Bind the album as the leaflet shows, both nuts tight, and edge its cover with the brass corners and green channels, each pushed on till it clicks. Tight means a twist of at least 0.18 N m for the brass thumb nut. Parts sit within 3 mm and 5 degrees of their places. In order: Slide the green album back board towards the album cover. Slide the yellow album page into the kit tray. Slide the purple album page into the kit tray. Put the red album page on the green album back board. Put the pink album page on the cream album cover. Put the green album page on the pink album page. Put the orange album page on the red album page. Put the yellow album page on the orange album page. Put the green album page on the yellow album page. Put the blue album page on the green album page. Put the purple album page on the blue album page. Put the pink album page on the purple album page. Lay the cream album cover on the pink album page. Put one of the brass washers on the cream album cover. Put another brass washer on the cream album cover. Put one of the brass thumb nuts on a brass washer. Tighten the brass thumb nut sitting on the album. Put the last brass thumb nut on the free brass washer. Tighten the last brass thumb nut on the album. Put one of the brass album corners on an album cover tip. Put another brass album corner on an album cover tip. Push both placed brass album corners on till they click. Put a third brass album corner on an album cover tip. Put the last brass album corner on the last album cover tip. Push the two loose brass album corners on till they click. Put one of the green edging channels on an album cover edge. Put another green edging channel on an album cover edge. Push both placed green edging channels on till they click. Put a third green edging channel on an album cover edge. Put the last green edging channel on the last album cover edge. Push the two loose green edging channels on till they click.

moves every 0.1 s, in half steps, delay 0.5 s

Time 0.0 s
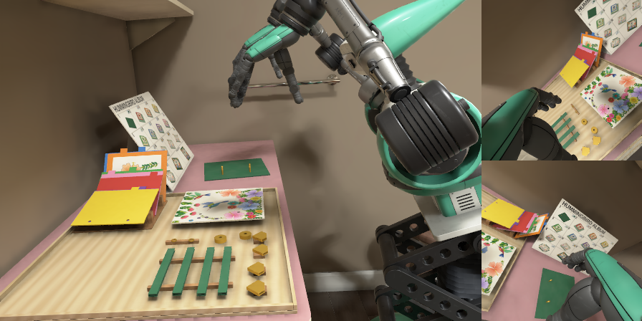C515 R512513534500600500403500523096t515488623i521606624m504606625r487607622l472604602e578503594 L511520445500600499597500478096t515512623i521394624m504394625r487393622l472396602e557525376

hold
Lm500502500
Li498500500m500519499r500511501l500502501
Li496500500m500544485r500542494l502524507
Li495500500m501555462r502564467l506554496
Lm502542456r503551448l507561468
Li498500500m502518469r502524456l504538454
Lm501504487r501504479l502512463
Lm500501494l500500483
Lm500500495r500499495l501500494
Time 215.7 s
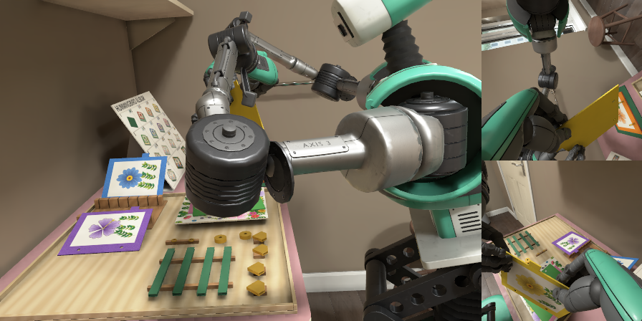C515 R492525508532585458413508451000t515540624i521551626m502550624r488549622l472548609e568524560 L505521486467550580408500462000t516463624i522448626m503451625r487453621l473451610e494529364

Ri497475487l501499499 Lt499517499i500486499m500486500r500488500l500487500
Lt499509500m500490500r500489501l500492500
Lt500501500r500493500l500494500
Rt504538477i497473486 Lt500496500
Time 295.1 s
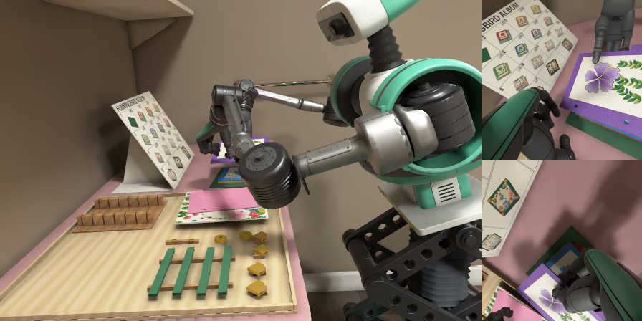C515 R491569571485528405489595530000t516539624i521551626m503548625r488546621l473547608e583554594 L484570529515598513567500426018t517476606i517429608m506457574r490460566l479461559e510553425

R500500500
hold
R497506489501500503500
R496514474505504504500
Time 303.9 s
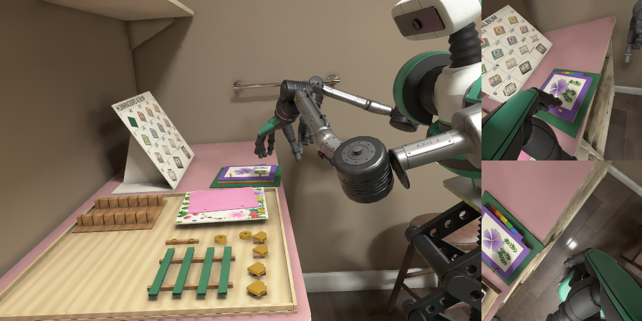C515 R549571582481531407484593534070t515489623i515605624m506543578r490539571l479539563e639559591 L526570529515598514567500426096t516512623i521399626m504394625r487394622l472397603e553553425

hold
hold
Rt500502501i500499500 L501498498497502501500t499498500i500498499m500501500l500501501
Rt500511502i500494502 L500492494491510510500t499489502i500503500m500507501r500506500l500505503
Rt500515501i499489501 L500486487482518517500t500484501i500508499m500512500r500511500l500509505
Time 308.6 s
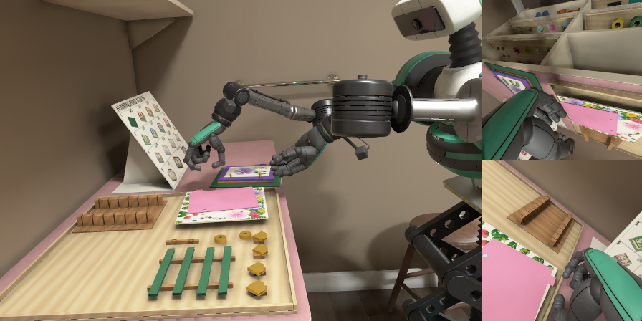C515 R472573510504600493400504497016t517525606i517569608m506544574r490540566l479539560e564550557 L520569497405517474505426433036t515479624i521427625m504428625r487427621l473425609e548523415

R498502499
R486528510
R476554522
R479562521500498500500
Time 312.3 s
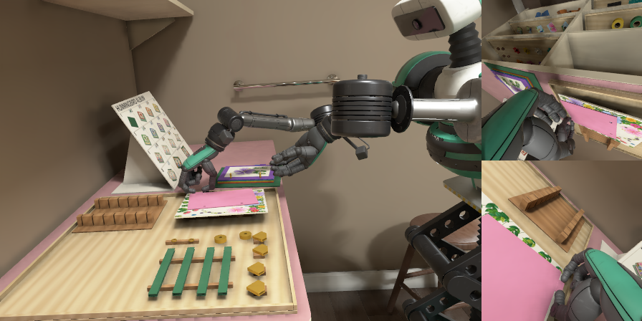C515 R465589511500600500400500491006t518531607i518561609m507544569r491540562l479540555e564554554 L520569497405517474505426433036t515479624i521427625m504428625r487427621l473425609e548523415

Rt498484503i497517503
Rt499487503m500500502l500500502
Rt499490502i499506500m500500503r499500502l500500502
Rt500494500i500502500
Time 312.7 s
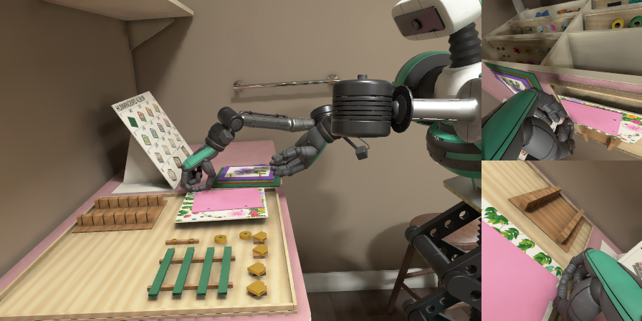C515 R465589511500600500400500491000t518541604i520551605m507544565r491540558l479540553e564554554 L520569497405517474505426433036t515479624i521427625m504428625r487427621l473425609e548523415

Rt500496499
Rr500501501
hold
Rt500501499
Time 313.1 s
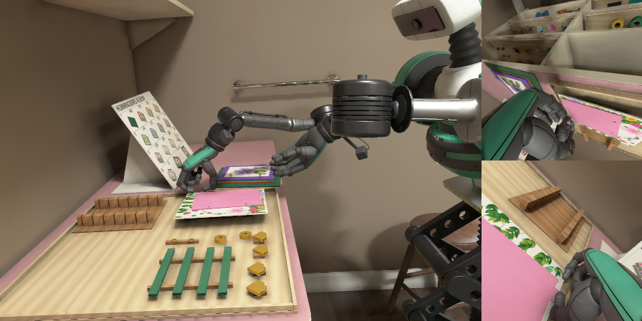C515 R465589511500600500400500491013t517527607i517567608m507544571r491540564l479539558e564554554 L520569497405517474505426433036t515479624i521427625m504428625r487427621l473425609e548523415

Rt500502499
Rt500503500
R501478498
R502448494t500502501
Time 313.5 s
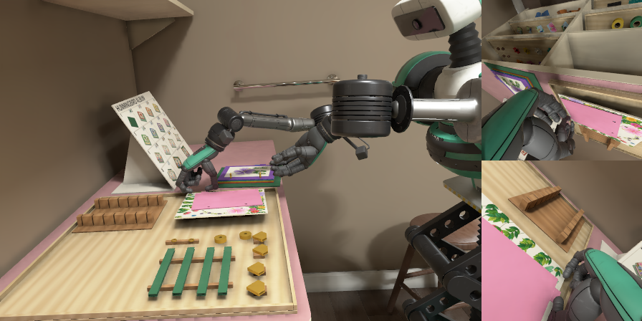C515 R465589511500600500400500491020t517521606i517569608m507544574r490540566l479539559e564554554 L520569497405517474505426433036t515479624i521427625m504428625r487427621l473425609e548523415

R501430484
R503432471
R503456476
R501482490
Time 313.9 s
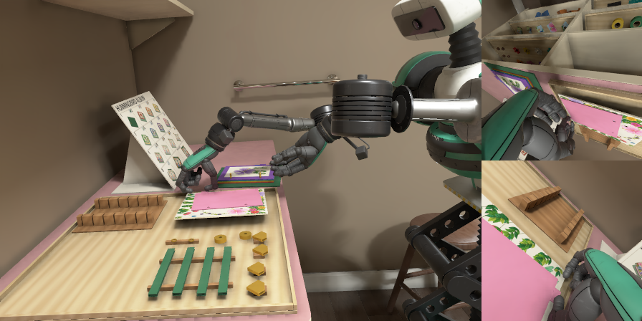C515 R465589511500600500400500492017t517524606i517569608m507544574r490540566l479539559e564554554 L520569497405517474505426433036t515479624i521427625m504428625r487427621l473425609e548523415

hold
hold
R512528514500504500500e512512521
R523556526500508500500e525526535
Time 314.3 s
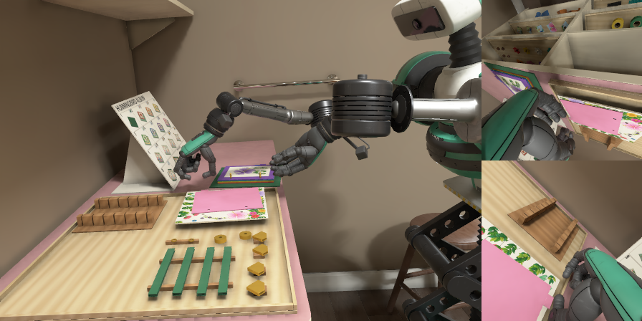C515 R466577508500600500400500491016t517525606i517569608m507544574r490540566l479539559e561550552 L520569497405517474505426433036t515479624i521427625m504428625r487427621l473425609e548523415

R519564525500508500500
R510550514
R505536504
R502522501
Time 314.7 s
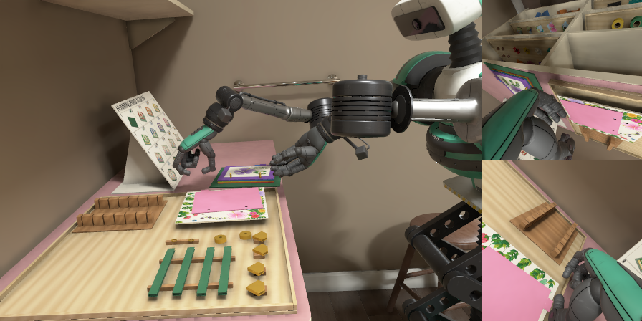C515 R466575507500600500400500492016t517525606i517569608m507544574r490540566l479539559e562550553 L520569497405517474505426433036t515479624i521427625m504428625r487427621l473425609e548523415

R500508500
hold
hold
Rt500504500i500495500
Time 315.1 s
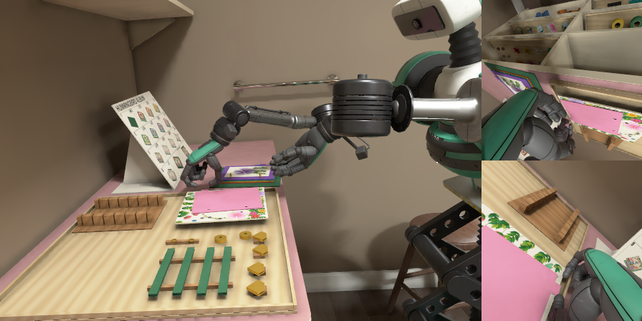C515 R469587511500600500400500496016t517525606i517569608m507544574r490540566l479539559e566555557 L520569497405517474505426433036t515479624i521427625m504428625r487427621l473425609e548523415

hold
hold
Rt501502500i501495501
Rt500502500
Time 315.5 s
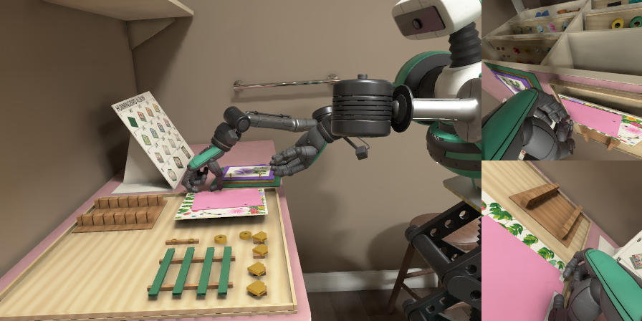C515 R469589511500600500400500496016t517525606i517569607m507544574r490540566l479539559e566555557 L520569497405517474505426433036t515479624i521427625m504428625r487427621l473425609e548523415

Rt500502500i500495500
Rt500503500i500495500
Rt501503498i501496498r500500499
Rt502512494i503488493m500500498r500500497l500501498
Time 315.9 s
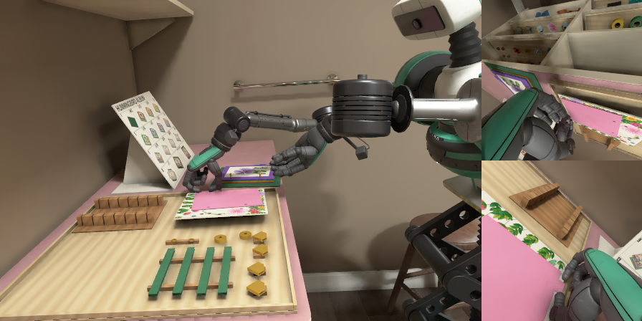C515 R469589511500600500400500496010t517528606i518564607m507544574r490540566l479539559e566555557 L520569497405517474505426433036t515479624i521427625m504428625r487427621l473425609e548523415

Rt502521488i504481486m500500497l501500497
Rt502523486i504478484m500500497r500500497l501501497
R500500500t502516492i502486493m500500497r500500497l501501498
Rm500500497r500500497l501500498
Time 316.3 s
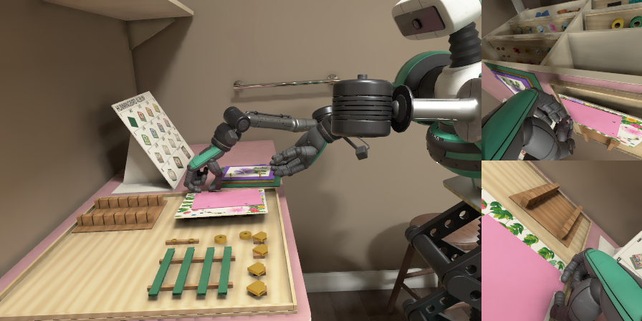C515 R469589511500600500400500496007t517530607i518560609m507544574r490540566l479539559e566555557 L520569497405517474505426433036t515479624i521427625m504428625r487427621l473425609e548523415

Rt499495504i499502505m500500504r500500504l500499504
Rt499499502i499500503
Rt499502502r500500504
Rl500500501
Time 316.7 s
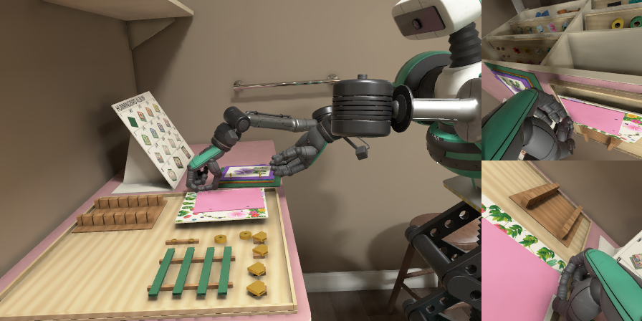C515 R469589511500600500400500496000t518539602i520551603m507544571r490540563l479539557e566555557 L520569497405517474505426433036t515479624i521427625m504428625r487427621l473425609e548523415

Rt500505500
Rt502508495i502492495m500500499r500500499l500500499
Rt503515490i503486490m500500497r500500497l501500497
hold
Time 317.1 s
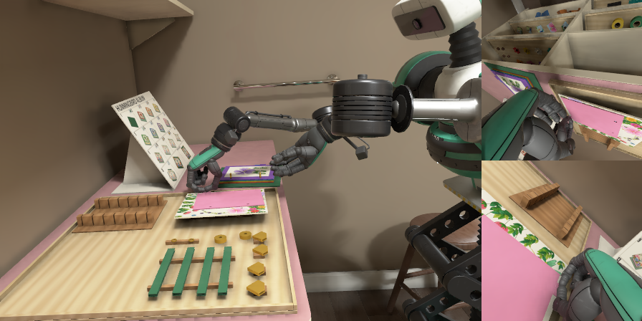C515 R469589511500600500400500496000t517538606i519551607m507543574r490540566l479539559e566555557 L520569497405517474505426433036t515479624i521427625m504428625r487427621l473425609e548523415

Rt503516489i504485489m500500497r500500497l501501497
Rt503518487i504483487m500500497r500500497l501500497
Rt503520485i504482485m500500497r500500497l500500498
Rt504522483i505480483m500500497r500500497l500500498
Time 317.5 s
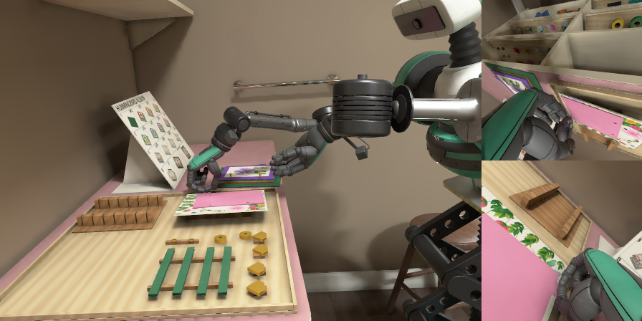C515 R469589511500600500400500496000t517541607i519551608m507544574r490540566l479539559e566555557 L520569497405517474505426433036t515479624i521427625m504428625r487427621l473425609e548523415

Rt503519486i504483486r500500499
Rt501506494i501496494m499500502r500500502l500500501
Rt500490500i498513500m499500506r500500504l500500503
Rt500484500i498519501
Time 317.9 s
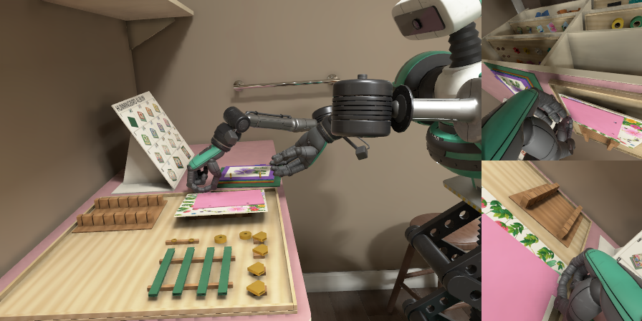C515 R469589511500600500400500496000t517541606i519551607m507544570r490540562l479539555e566555557 L520569497405517474505426433036t515479624i521427625m504428625r487427621l473425609e548523415

Rt500484503m500499503l500500502
Rt500487503i499510501m500500502r500500502l500500502
Rt499492501m500500501
Ri500501500r500500502l500500502
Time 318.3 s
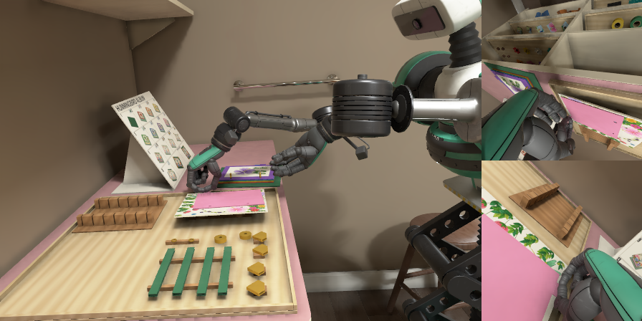C515 R469589511500600500400500496000t517541605i519551606m506544569r490540561l479539555e566555557 L520569497405517474505426433036t515479624i521427625m504428625r487427621l473425609e548523415

Rt500498499i500499500
Rt501502499
Rt501504500i500498500
Rt500503500
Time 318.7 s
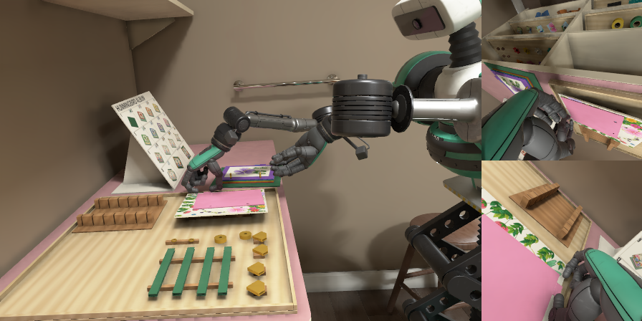C515 R469589511500600500400500496018t517523607i517570608m506543574r490540565l479539558e566555557 L520569497405517474505426433036t515479624i521427625m504428625r487427621l473425609e548523415

hold
R501484498
R501454496
R500434487i499500500
R501430475
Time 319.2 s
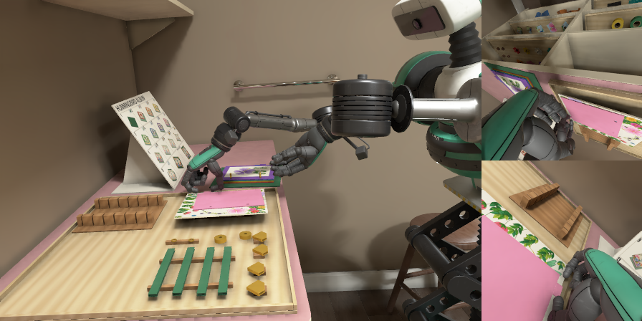C515 R469589511500600500400500496017t517524606i517569607m506543574r490540566l478539559e566555557 L520569497405517474505426433036t515479624i521427625m504428625r487427621l473425609e548523415

R502448473
hold
R501494498
hold
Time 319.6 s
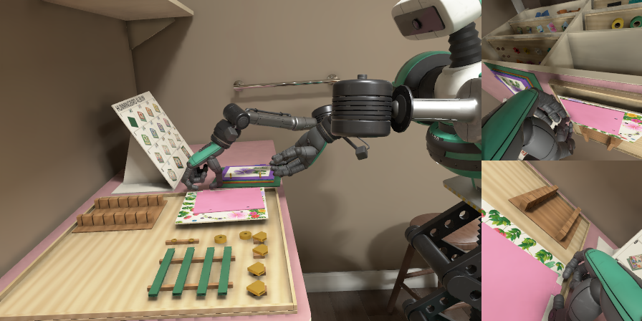C515 R469583510500600500400500496016t517525606i517568608m506543574r490540566l478539559e564553556 L520569497405517474505426433036t515479624i521427625m504428625r487427621l473425609e548523415

hold
hold
hold
R499500497
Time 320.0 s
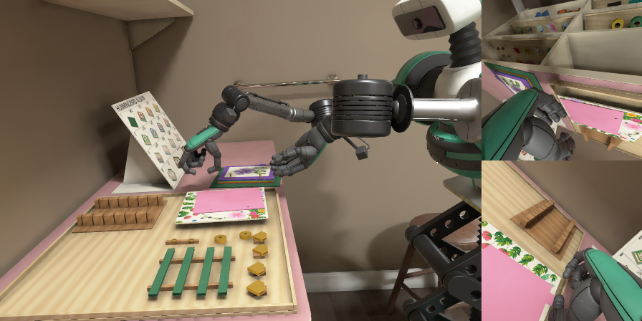C515 R469574506500600500400500496016t517525606i517568608m506543574r490540566l478539559e562550554 L520569497405517474505426433036t515479624i521427625m504428625r487427621l473425609e548523415

hold
hold
hold
R505532516
R508562528
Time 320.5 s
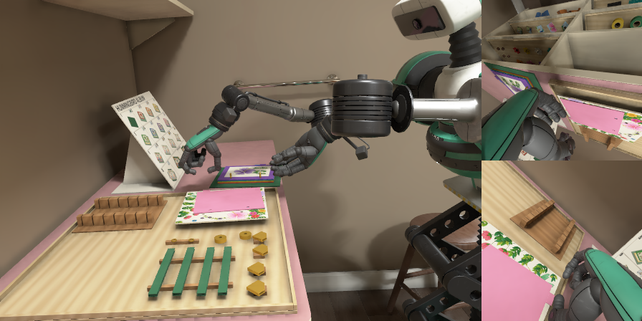C515 R469574506500600500400500496016t517525606i517568608m506543574r490540566l478539559e562550554 L520569497405517474505426433036t515479624i521427625m504428625r487427621l473425609e548523415

R507566525
R503548511
R501532503
R501520498
R500510500
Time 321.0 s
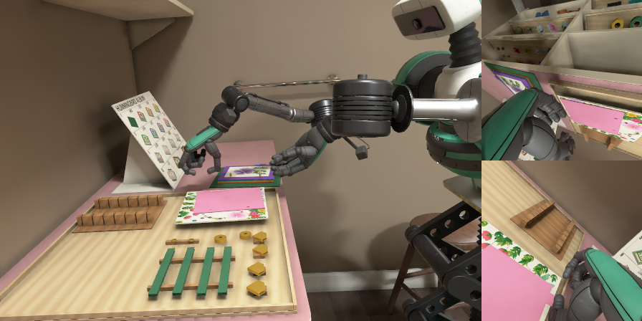C515 R470579508500600500400500496016t517525606i517568608m506543574r490540566l478539559e564553556 L520569497405517474505426433036t515479624i521427625m504428625r487427621l473425609e548523415

Ri500501500
hold
Ri500501501
Rt500503500i500498501
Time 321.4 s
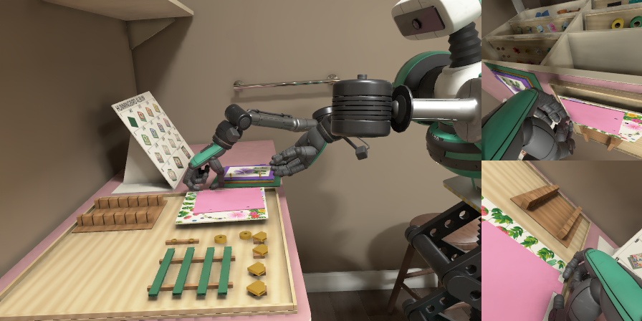C515 R470588511500600500400500496016t517525606i517568607m506543574r490540566l478539559e566556557 L520569497405517474505426433036t515479624i521427625m504428625r487427621l473425609e548523415

Rt500505500i500496501
Ri500495500
Ri501495500
Rt501502500i501495500
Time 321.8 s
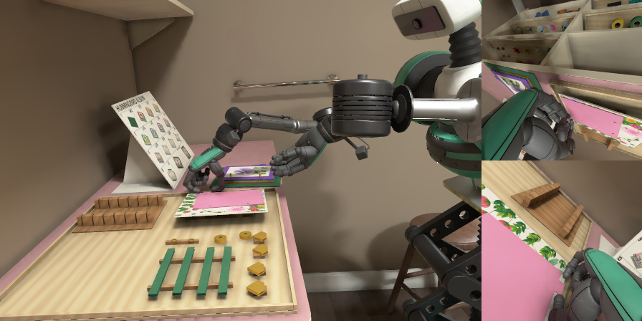C515 R470589511500600500400500496016t517525606i517569607m506543574r490540566l478539559e566557557 L520569497405517474505426433036t515479624i521427625m504428625r487427621l473425609e548523415

Ri501495500
Rt500502500i500495500
Rt500503500i500495500
Rt500504500i499500500
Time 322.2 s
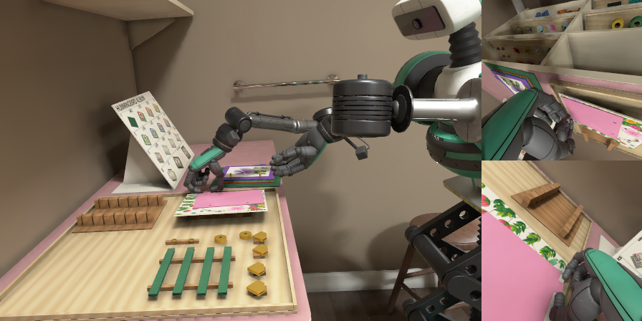C515 R470589511500600500400500496010t517529606i517565608m506543574r490540566l478539559e566557557 L520569497405517474505426433036t515479624i521427625m504428625r487427621l473425609e548523415

Ri500501500
Rt500503500
Rt500503500
Rt500503500
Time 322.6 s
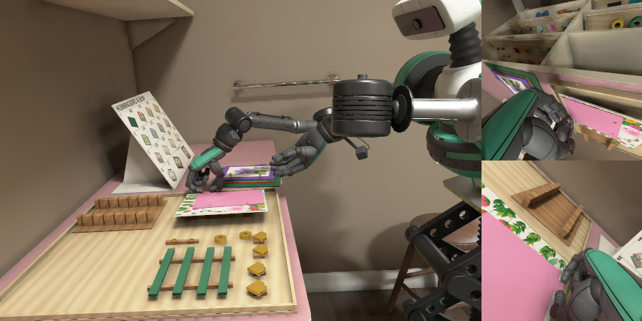C515 R470589511500600500400500496005t517531606i518559608m506543574r490540566l478539559e566557557 L520569497405517474505426433036t515479624i521427625m504428625r487427621l473425609e548523415

Rt500503500
hold
hold
Rt500501501
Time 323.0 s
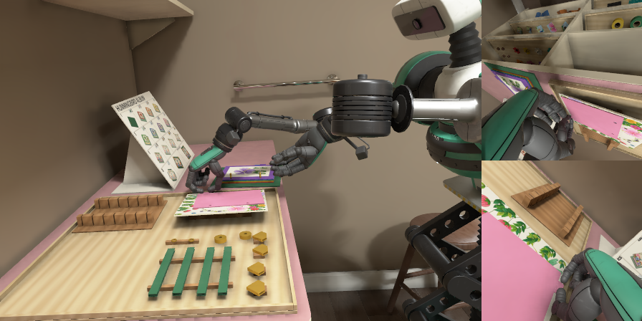C515 R470589511500600500400500496001t517535606i518560608m506543574r490540566l478539559e566557557 L520569497405517474505426433036t515479624i521427625m504428625r487427621l473425609e548523415

hold
Rt500501500
Rt500503500
Rt500503500
Rt500503500
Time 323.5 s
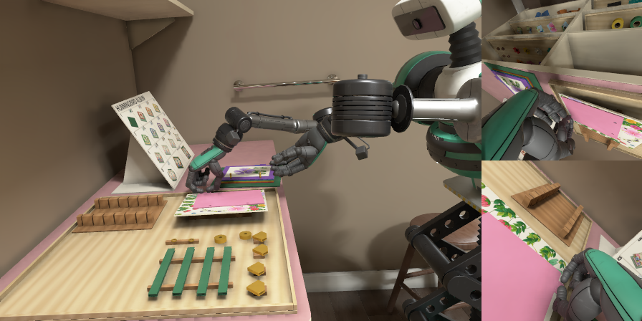C515 R470589511500600500400500496000t517538606i518560608m506543574r490540566l478539559e566557557 L520569497405517474505426433036t515479624i521427625m504428625r487427621l473425609e548523415

Rt501502498i501495498
Rt502510493i503487493m500500497r500500498l501500498
Rt503517487i504480487r500500497l501500497
Rt502515490i502484490m500500497
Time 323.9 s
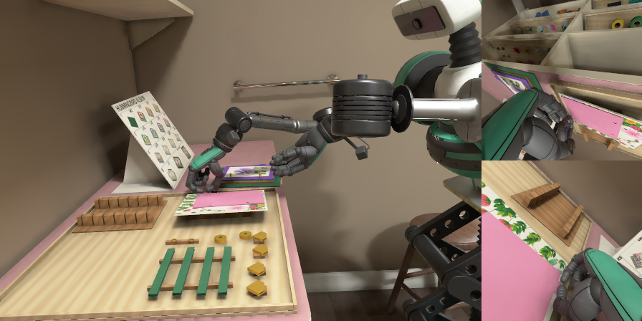C515 R470589511500600500400500496000t517540606i518560608m506543574r490540566l478539559e566557557 L520569497405517474505426433036t515479624i521427625m504428625r487427621l473425609e548523415

Rt502512492i500488493m500500497r500500497l501500497
Rt502510494i501490494m500500497r500500497
Rt503513492i502487492m500500497l500500498
Rt504516489i503485490m500500497r500500497l500500498
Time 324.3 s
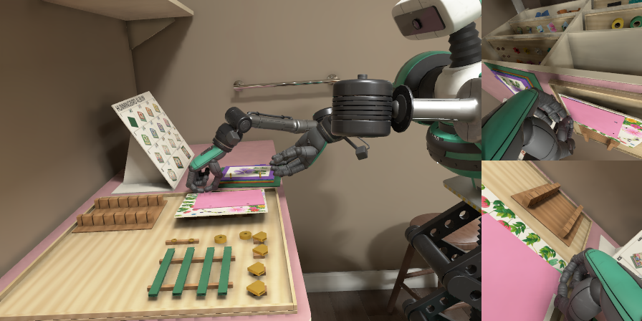C515 R470589511500600500400500496000t518544604i520555606m506543574r490540566l479539559e566557557 L520569497405517474505426433036t515479624i521427625m504428625r487427621l473425609e548523415

Rt504518487i503483488m500500497l500500498
Rt505519486i504481487m500500497r499500497l500501498
Rt504517488i503483489m500500497r499501498l500501498
Rt504514491i503486491m500500497r500501498
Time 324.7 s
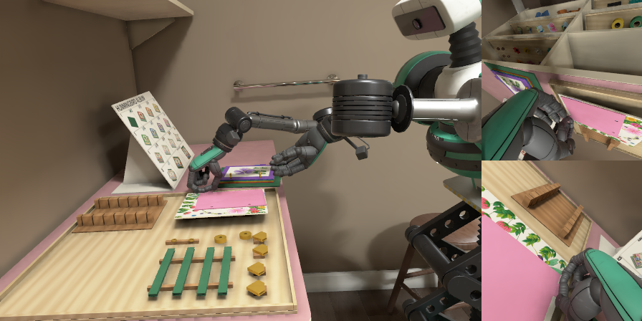C515 R470589511500600500400500496000t517545604i520554606m506544569r491540561l479539555e566557557 L520569497405517474505426433036t515479624i521427625m504428625r487427621l473425609e548523415

Rt503511494i502490494r500501498l500501498
Rt502509495i501491495m500501498r500501499
Rl500501499
Rm500501500r500502500l500501500
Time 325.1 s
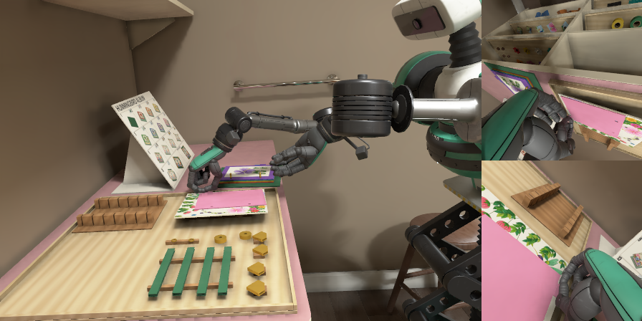C515 R470589511500600500400500496000t517545605i519554607m506544565r490540558l479540553e566557557 L520569497405517474505426433036t515479624i521427625m504428625r487427621l473425609e548523415

Rt502511493i500489493
Rt502509494i500491494
Rt501500499i499497497m500499504r500499502l500499501
Rt500489502i497507500m500500507r500498506l501498505
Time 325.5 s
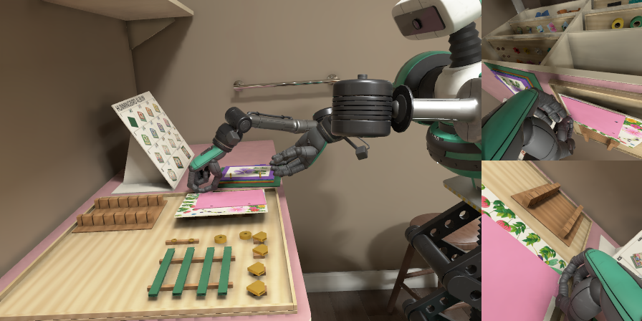C515 R470589511500600500400500496000t517545605i520554607m506544562r490541556l478541551e566557557 L520569497405517474505426433036t515479624i521427625m504428625r487427621l473425609e548523415

Rt500484500i498515500m500499510r500499505l501497506
Rt500485501i498514501m500499508r500499503l501498507
Rt500486501i498509501m500500502r500500502
Rt500489502m500500502r500500502
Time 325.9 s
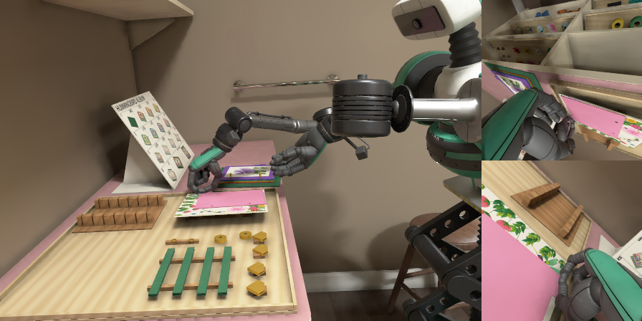C515 R470589511500600500400500496000t517544605i520554607m506545563r490542557l478542551e566557557 L520569497405517474505426433036t515479624i521427625m504428625r487427621l473425609e548523415

hold
Ri500501500r500500502
Rt500499500
Rt500503499r499500502
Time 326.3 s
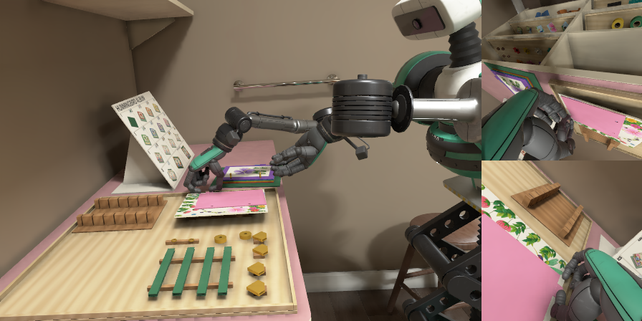C515 R470589511500600500400500496012t517528606i518568607m506543573r491540562l479539558e566557557 L520569497405517474505426433036t515479624i521427625m504428625r487427621l473425609e548523415

Rt500504499
Rr500500501
Rt500502500
Ri500501501
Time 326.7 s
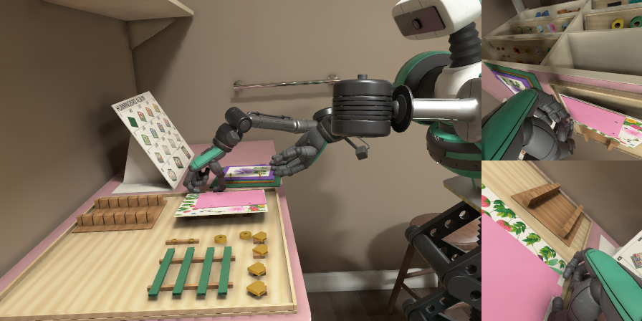C515 R470589511500600500400500496020t517521607i517569607m506543574r491540565l479539559e566557557 L520569497405517474505426433036t515479624i521427625m504428625r487427621l473425609e548523415

R501480498
R499450496
R500430485
R502430473i500499500
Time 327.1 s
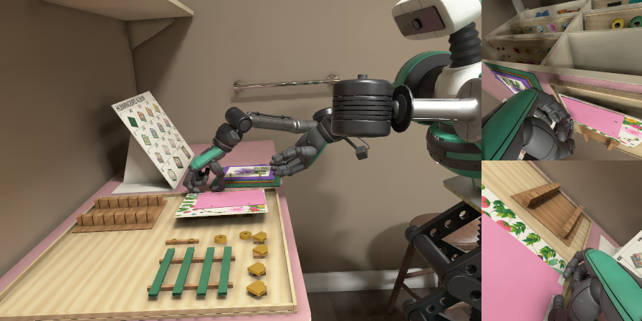C515 R470589511500600500400500496017t517524606i517569607m506543574r490540566l479539559e566557557 L520569497405517474505426433036t515479624i521427625m504428625r487427621l473425609e548523415

R501448475
R500476487
R501496498
hold
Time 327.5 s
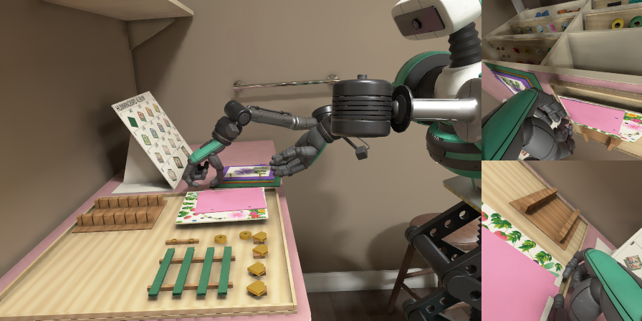C515 R470581509500600500400500496016t517525606i517570608m506543574r490540566l479539559e565553556 L520569497405517474505426433036t515479624i521427625m504428625r487427621l473425609e548523415

hold
R502516507
R504542520
R505556525
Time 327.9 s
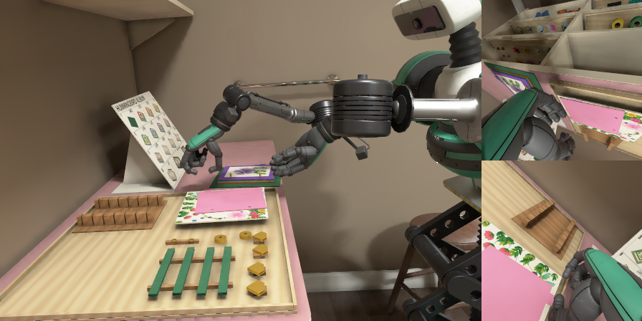C515 R470574506500600500400500496016t517525606i517569608m506543574r490540566l479539559e563551554 L520569497405517474505426433036t515479624i521427625m504428625r487427621l473425609e548523415

R505554518
R504540508
R501526503
R500518500
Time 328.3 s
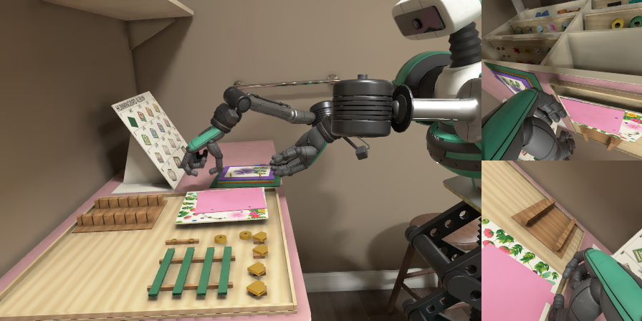C515 R471578508500600500400500496016t517525606i517569608m506543574r490540566l479539559e564553555 L520569497405517474505426433036t515479624i521427625m504428625r487427621l473425609e548523415

R500516500
R502512501
hold
hold
